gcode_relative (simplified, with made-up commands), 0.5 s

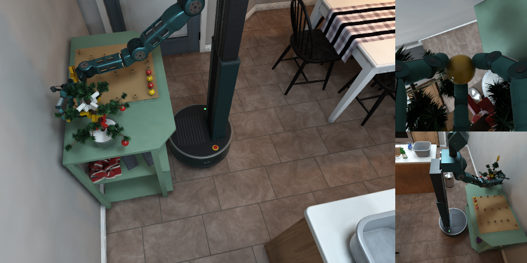R 721 295 1013, 26 71 -65, -69 -34 -64, 33, tips 0 -26 152, 21 12 153, -22 12 152. Base. Camera 288 1121 2048, -12 -52 -85, -98 20 2

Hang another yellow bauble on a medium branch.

G91 G1 X0.3 Y-1.4 Z-5.8 A-0.7 B0.5 C0.0 S18.5
